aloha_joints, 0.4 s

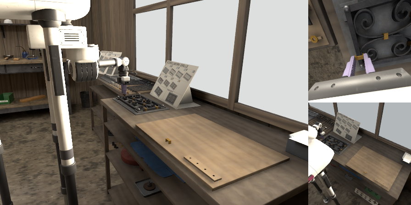R joints -92 85 88 79 95 91 12, 608 472 50, 0 -1 -100, 2 -100 1, 25. Torso joints 617. Base. Camera 34 -1001 434, 47 84 -28, 87 -49 1
[-1.600, 1.491, 1.538, 1.381, 1.651, 1.591, 0.204, 0.23, 0.617, 0.000, 0.000, 0.000]

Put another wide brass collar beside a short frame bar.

[-1.589, 1.491, 1.551, 1.376, 1.661, 1.593, 0.197, 0.00, 0.617, 0.000, 0.000, 0.000]
